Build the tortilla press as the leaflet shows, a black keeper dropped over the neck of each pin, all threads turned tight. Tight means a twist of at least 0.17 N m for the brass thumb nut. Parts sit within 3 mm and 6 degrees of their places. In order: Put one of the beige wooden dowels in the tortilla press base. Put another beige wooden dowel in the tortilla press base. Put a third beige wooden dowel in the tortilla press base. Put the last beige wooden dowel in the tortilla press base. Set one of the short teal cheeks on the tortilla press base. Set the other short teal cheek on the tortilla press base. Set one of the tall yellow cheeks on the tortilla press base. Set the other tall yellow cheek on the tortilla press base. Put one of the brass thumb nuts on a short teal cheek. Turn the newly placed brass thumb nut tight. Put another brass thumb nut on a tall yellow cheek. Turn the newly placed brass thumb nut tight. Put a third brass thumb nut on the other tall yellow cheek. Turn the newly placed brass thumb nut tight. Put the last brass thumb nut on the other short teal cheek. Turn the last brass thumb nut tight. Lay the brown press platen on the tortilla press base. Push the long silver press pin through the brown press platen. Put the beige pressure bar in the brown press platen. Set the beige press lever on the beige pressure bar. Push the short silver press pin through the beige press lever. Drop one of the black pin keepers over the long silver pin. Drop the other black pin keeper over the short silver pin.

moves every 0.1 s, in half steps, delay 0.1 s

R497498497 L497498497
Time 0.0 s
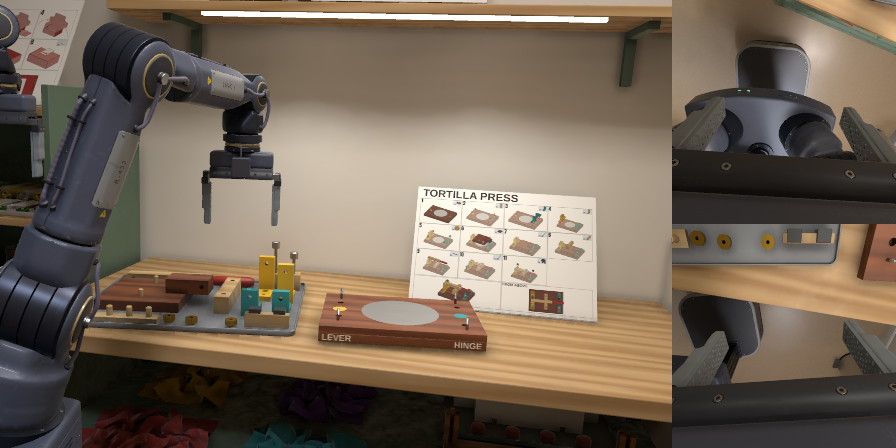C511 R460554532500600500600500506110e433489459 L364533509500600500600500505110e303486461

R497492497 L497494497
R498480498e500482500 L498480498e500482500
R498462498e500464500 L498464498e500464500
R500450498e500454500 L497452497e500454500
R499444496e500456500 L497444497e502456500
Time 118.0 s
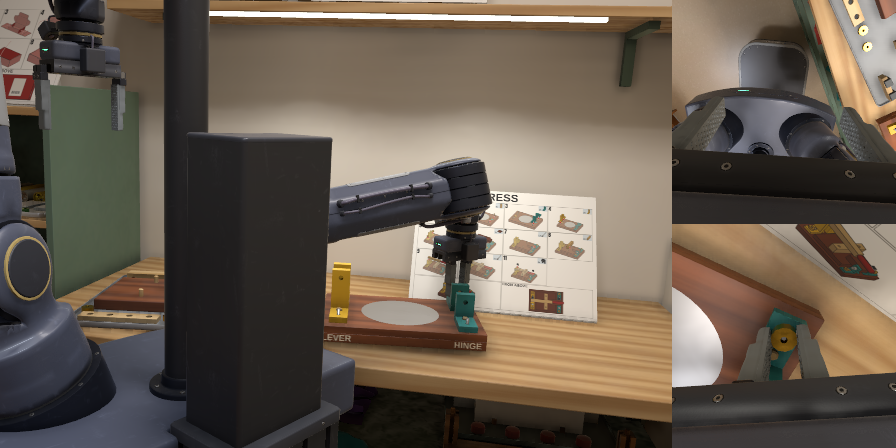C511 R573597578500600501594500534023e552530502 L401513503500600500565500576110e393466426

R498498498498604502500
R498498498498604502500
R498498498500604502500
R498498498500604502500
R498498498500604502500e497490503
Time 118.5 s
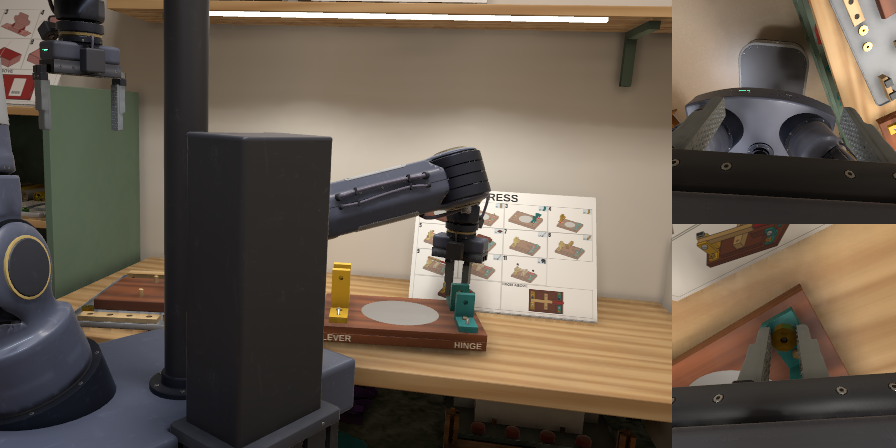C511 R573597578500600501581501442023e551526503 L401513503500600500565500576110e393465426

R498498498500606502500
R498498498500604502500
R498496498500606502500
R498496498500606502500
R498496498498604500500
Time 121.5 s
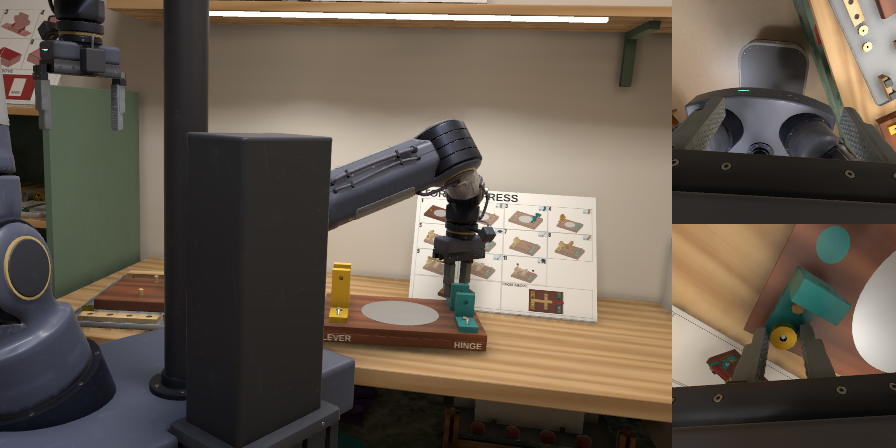C511 R572597578500600501418500442030e547516507 L401513503500600500565500576110e393465426

R500498498500396500500
R500500498502396500500
R500498498502396498500e510524490
R498498498502396498500
R498498498500394500500
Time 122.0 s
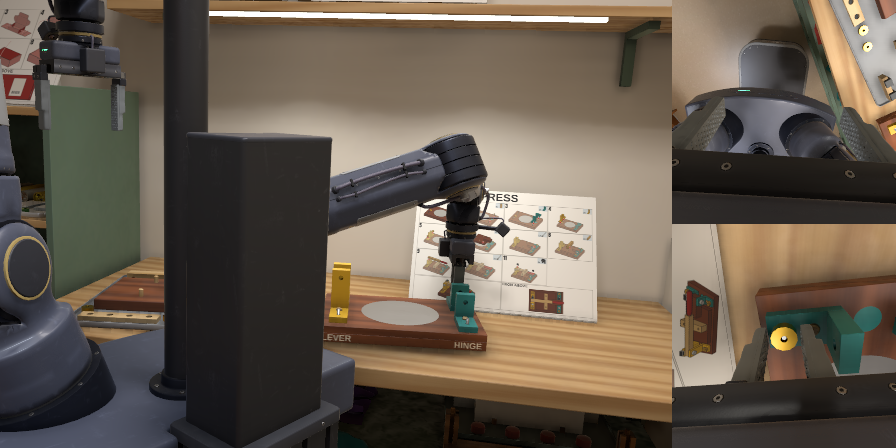C511 R572597578500600501501501400030e550521504 L401513503500600500565500576110e393466426

R498498498500396500500
R498498498500394498500
R500498498502396498500
R500498498502396500500
R500500498500394500500e507526494
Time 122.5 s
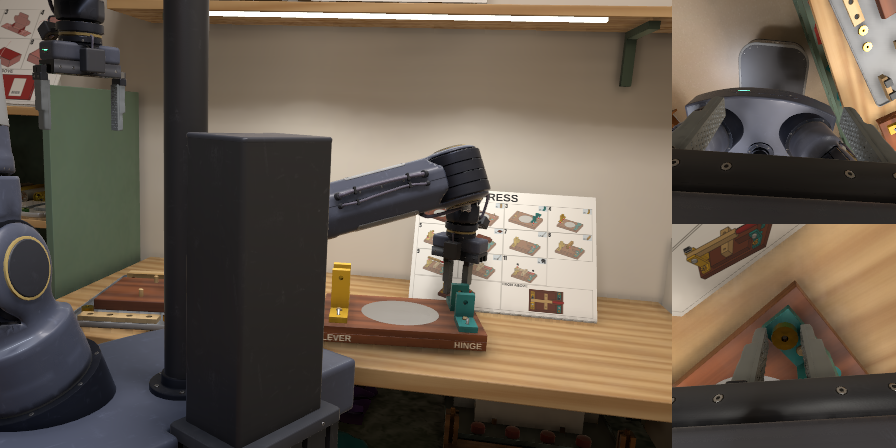C511 R572597578499600501583501444030e551525503 L400513503500600500565500576110e393466426

R500498498500396498500
R498498500502396498500
R498498500502394498500
R498498498500394498500
R498500498500396500500
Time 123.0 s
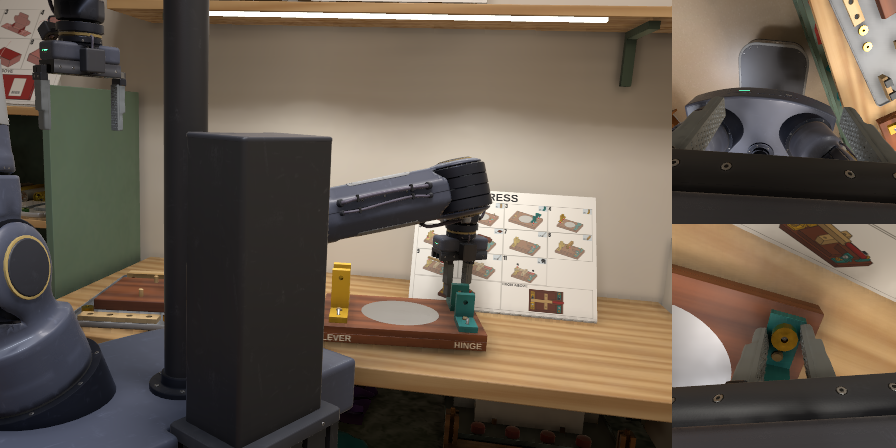C511 R572597578500600501593500537030e553530502 L400513503500600500565500576110e393465426

R500498498502396500500
R500498498502398498500e503516497
R500498498502396498500
R498498498500396500500
R500498498500394500500
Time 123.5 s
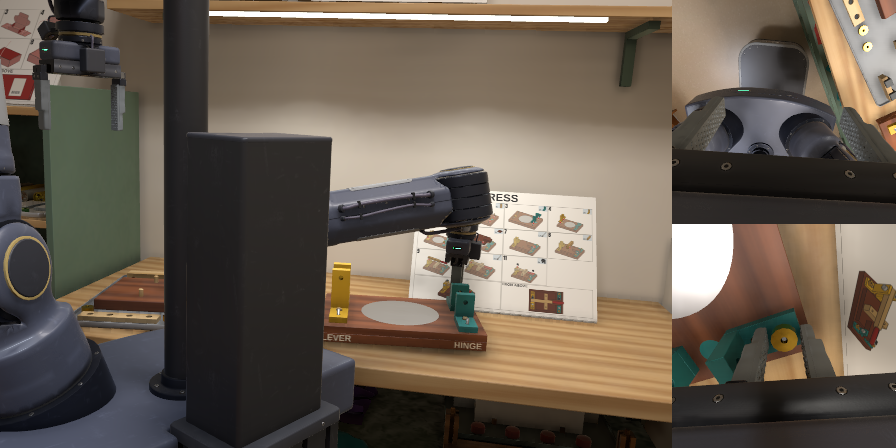C511 R572597578499600501522499598030e553533502 L401513503500600500565500576110e393465426

R498498498502396498500
R498498498502396498500e503518495
R500498498502396500500
R500500500500402500500
R500498500500440498500
